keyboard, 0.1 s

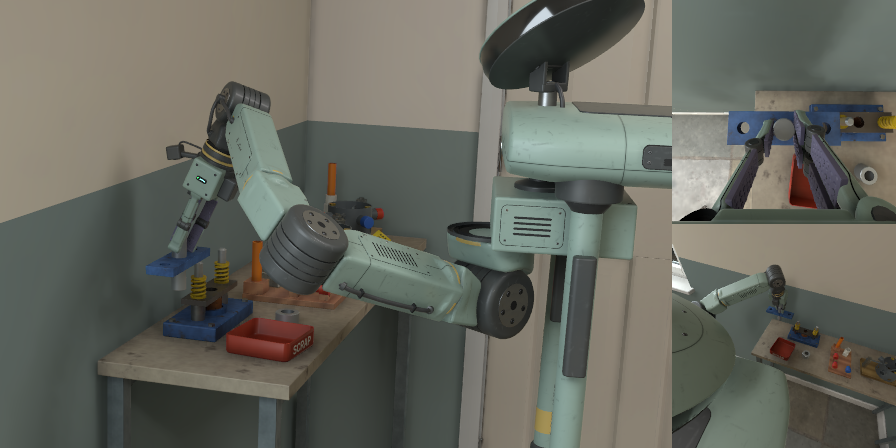R -238 403 1805, -40 91 11, 26 -1 97, 24. Base. Camera 600, 1 20 98, 100 -4 0

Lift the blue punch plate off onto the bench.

> f22 s2 x24
